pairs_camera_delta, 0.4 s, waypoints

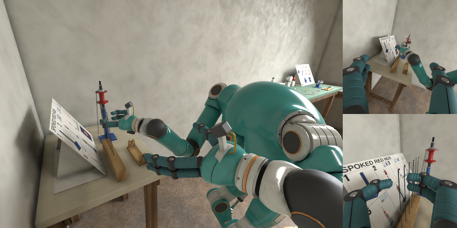R -264 14 700, -89 -17 42, 45 -33 83, 27, tips 0 -23 129, 12 21 131, -12 21 131. L 14 63 370, -68 -18 71, 70 -44 56, 126, tips 0 75 145, 12 -74 147, -12 -74 147. Base. Camera 525, 2 -93 -37

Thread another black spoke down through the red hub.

R: position x=-2 y=-1 z=+2 rotation rx=+0.0 ry=-0.1 rz=-0.1 grip=-8 thumb thumb_x=+0 thumb_y=+6 thumb_z=+0 index index_x=+0 index_y=-5 index_z=+0 middle middle_x=+0 middle_y=-5 middle_z=+0 | L: position x=+0 y=+0 z=+0 | base forward=+0 left=+0 turn_left=+0.0
